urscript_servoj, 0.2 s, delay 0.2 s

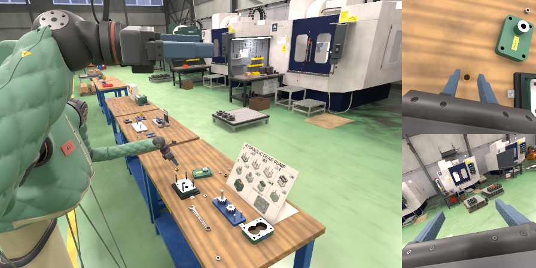R joints 50 78 -1 133 57 -69 -129, 599 -458 873, 100 3 -7, 2 -99 -11, 110. L joints -23 38 17 118 -147 70 17, 544 583 69, 49 10 -87, 20 -98 0, 38. Torso joints 899. Base. Camera 539 -869 881, 12 91 -38, 99 -16 -5
servoj([0.8689, 1.3691, -0.0177, 2.3243, 0.9935, -1.2123, -2.2486]) # right
rq_move(0) # right
servoj([-0.3953, 0.6650, 0.2908, 2.0595, -2.5669, 1.2269, 0.3041]) # left
rq_move(167) # left
set_torso([0.899])
set_base([0.000, 0.000, 0.0000])

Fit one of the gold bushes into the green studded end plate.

servoj([0.8686, 1.3694, -0.0169, 2.3245, 0.9937, -1.2123, -2.2485]) # right
servoj([-0.3950, 0.6468, 0.2671, 2.0243, -2.5889, 1.1862, 0.2931]) # left
set_base([0.000, 0.000, 0.0005])
